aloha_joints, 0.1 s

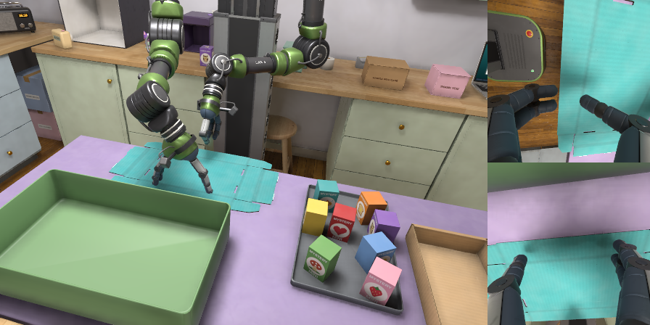R joints -16 25 61 40 -76 100, 588 -1 44, 0 0 -100, 0 -100 0, 126, tips 0 -74 146, 12 73 147, -12 73 147. L joints -52 -15 106 -41 -63 -119, 361 -3 45, 14 0 -99, 99 -1 14, 30, tips 0 24 130, 12 -23 130, -12 -23 130. Torso joints 718. Base. Camera 1205 279 577, -81 -15 -57, -23 97 6
[-0.900, -0.254, 1.846, -0.710, -1.102, -2.078, 0.23, 0.000, 0.024, 0.130, 0.012, -0.023, 0.130, -0.012, -0.023, 0.130, -0.285, 0.430, 1.058, 0.691, -1.324, 1.741, 1.00, 0.000, -0.074, 0.146, 0.012, 0.073, 0.147, -0.012, 0.073, 0.147, 0.718, 0.000, 0.000, 0.000]

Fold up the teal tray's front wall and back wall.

[-0.908, -0.250, 1.822, -0.722, -1.097, -2.049, 0.23, 0.000, 0.024, 0.130, 0.012, -0.023, 0.131, -0.012, -0.022, 0.131, -0.282, 0.429, 1.029, 0.696, -1.304, 1.720, 1.00, 0.000, -0.074, 0.146, 0.012, 0.073, 0.146, -0.012, 0.073, 0.147, 0.718, 0.000, 0.000, 0.000]
